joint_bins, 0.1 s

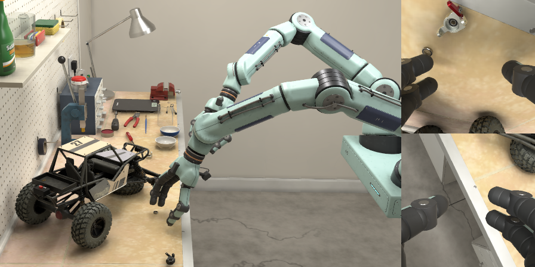R joints 21 48 42 97 131 -32 -99, 734 -51 137, 43 45 -79, 86 -48 19, 45, tips 0 -35 177, 15 32 178, -15 33 178. L joints 1 60 2 62 -50 44 -55, 867 248 46, 43 6 -90, -39 91 -13, 78, tips 0 51 176, 15 -49 178, -15 -49 178. Torso joints 574. Camera 874 1725 860, -7 -93 -36, -100 5 4

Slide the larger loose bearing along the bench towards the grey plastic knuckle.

128 128 128 128 128 128 128 76 128 128 128 128 128 128 128 128 128 128 130 128 127 122 122 117 131 128 128 128 128 128 128 128 128 128 128
